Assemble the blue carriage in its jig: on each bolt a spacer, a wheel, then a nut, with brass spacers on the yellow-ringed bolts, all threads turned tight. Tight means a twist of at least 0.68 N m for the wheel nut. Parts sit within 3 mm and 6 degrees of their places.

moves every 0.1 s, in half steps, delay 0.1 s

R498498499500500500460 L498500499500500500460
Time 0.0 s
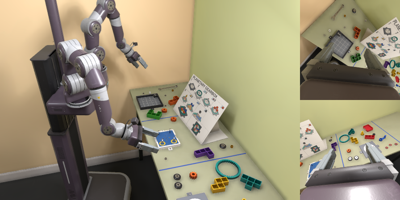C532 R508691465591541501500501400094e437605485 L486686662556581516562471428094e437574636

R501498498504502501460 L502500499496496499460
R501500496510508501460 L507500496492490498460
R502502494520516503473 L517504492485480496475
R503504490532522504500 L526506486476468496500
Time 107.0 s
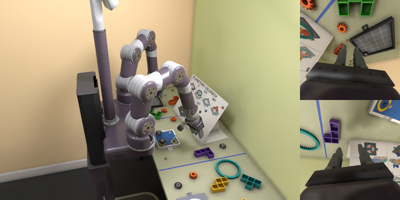C532 R567734530528593523437500577049e524620495 L517734637520593531415500553024e495614602

B504498500
B514491500
L503498497 B527483501
B538477501
B543474501
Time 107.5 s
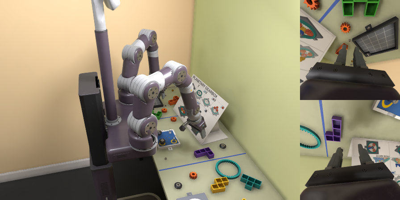C532 R574733528529593523437501577049e536620491 L524733634520593531415501553024e506613598

B540475501
B531481501
B517490501
hold
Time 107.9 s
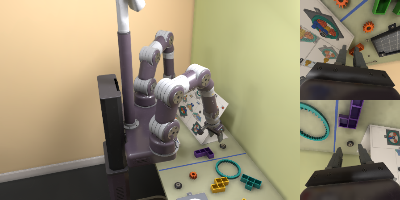C532 R595734521528593524436499577049e551619486 L544734628519593532415499553024e521613593

hold
hold
hold
hold
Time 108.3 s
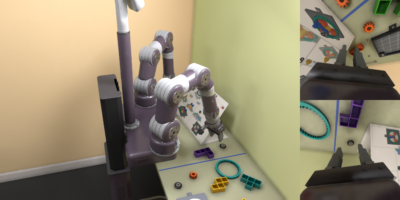C532 R592733522529593523436500577049e551620487 L542734629520593532415501552024e521614594

hold
hold
hold
R505498505
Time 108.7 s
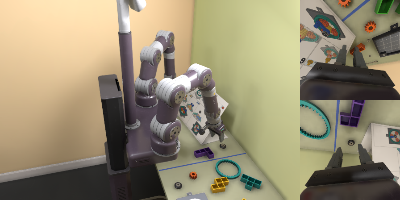C532 R593734522528593523436500577049e551620487 L543734629520593532415500553024e521614593

R519500515
R535500526e510520509 Le502500501
R544500537e513528512 L501498498e504500501
R547506540
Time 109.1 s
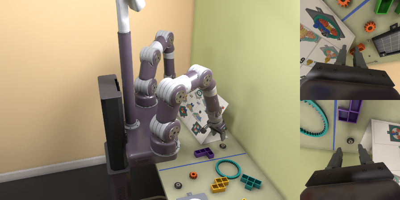C532 R599734527528593523436500577049e553624489 L543734629520593532415500553024e521614594

R546518537
R533532525
R517542515
R507542506
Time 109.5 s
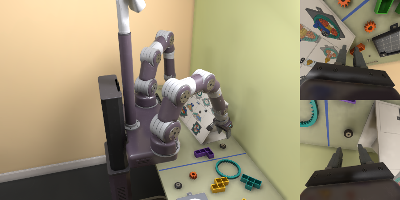C532 R607740534528593523436500577049e559632494 L543734629520593532415500553024e521613594

R500538500
R499524498
R499512498
hold
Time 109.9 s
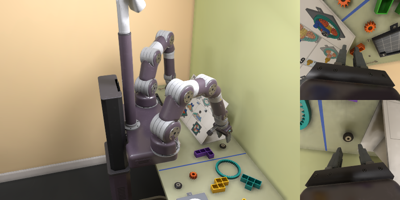C532 R608747535528593523436500577049e561637495 L543734629520593532415500553024e521613594

hold
R499498498
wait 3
R499506498
R499518498 L496498499
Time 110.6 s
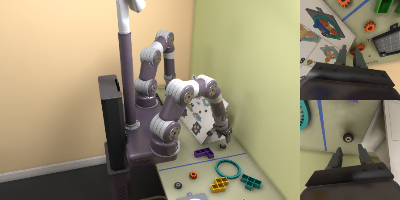C532 R608748535528593523436500577049e561637495 L543734629520593532415500553024e521613594

R499532496
R499540496 L496498501500498500500
R501540496
R499532498 L496498499
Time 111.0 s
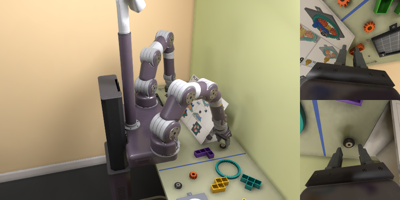C532 R608756534528593523436500577049e563644497 L542734629519593532414500552024e521614594

R499520498
R499510498
R499502498
hold
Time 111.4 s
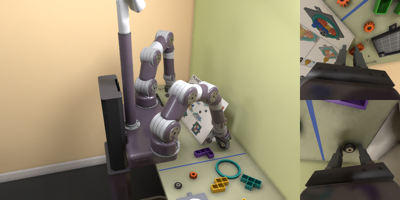C532 R608759534528593523436500577049e564647497 L542734629519593532414500552024e520614594

hold
R501498498500500500487
hold
hold
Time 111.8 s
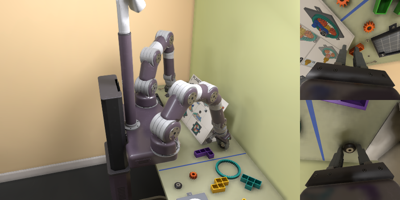C532 R608759534528593523436500577038e564647497 L542734629519593532414500552024e521614594

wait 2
R498488499
R499476498
R499456498e502458501 Le500502500
R497440497e501442502 Le498500499
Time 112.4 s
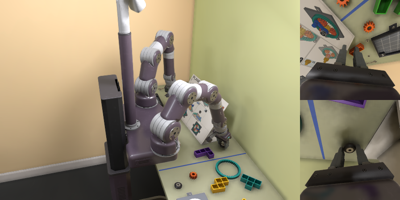C532 R608756534528593523436500577038e564642497 L542734629519593532414500552024e520614594

R499426498
R498422493
R496430476500504500500
R493444457500506500500
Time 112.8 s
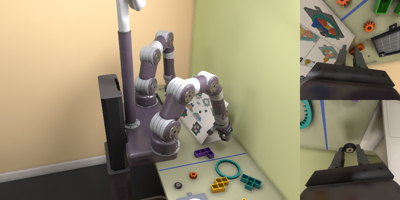C532 R608740533529593523437500577038e560628494 L542734629519593532414500552024e520614594

R488464435500510500500
R486480413499516502500
R484492398499520502500
R483498394500522500500
